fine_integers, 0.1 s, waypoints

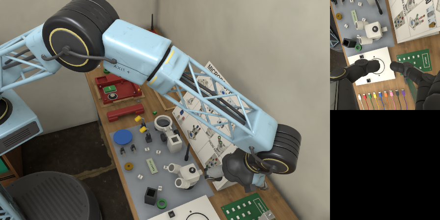R 469 -660 206, 7 33 -94, 77 -61 -16, 20, tips 0 -23 158, 30 125 157, 0 21 160, -30 125 157. Base. Camera 21 -802 933, 51 46 -72, 70 -71 5
46863,-65960,20560,-25839,-12068,-2987,2003,0,-2264,15775,3034,12475,15673,0,2068,16039,-3034,12473,15677,0,0,0

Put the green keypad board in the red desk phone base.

46937,-66016,12253,-25808,-12354,-2978,2108,0,-2274,15850,3034,12451,15751,0,2025,16023,-3034,12476,15674,16,0,3
